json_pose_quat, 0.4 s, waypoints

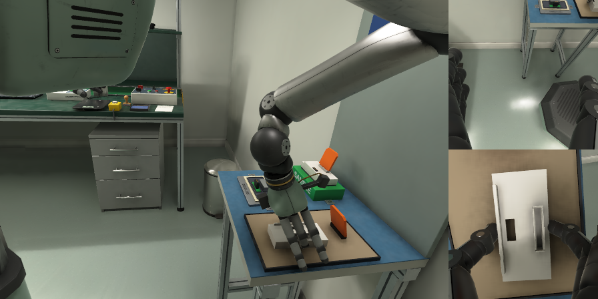R 358 -334 30, 24 -33 -91, -80 -60 1, 51, tips 0 -35 144, 23 88 140, 0 33 146, -23 89 140. L 349 352 264, 46 -69 -55, -83 -56 0, 126, tips 0 76 145, 23 -74 147, 0 -74 147, -23 -74 147. Base. Camera -137 -392 425, 81 43 -40, 50 -87 7
{"right": {"position": [0.358, -0.334, 0.030], "rotation": [0.096, 0.874, -0.439, 0.184], "gripper": 0.051, "thumb": [0.000, -0.035, 0.144], "index": [0.023, 0.088, 0.140], "middle": [0.000, 0.033, 0.146], "ring": [-0.023, 0.089, 0.140]}, "left": {"position": [0.349, 0.352, 0.264], "rotation": [0.223, 0.778, -0.415, 0.416], "gripper": 0.126, "thumb": [0.000, 0.076, 0.145], "index": [0.023, -0.074, 0.147], "middle": [0.000, -0.074, 0.147], "ring": [-0.023, -0.074, 0.147]}, "base": [0.000, 0.000, 0.000]}

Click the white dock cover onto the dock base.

{"right": {"position": [0.363, -0.329, 0.055], "rotation": [0.092, 0.885, -0.416, 0.187], "gripper": 0.036, "thumb": [0.000, 0.003, 0.129], "index": [0.023, 0.089, 0.140], "middle": [0.000, -0.020, 0.118]}}
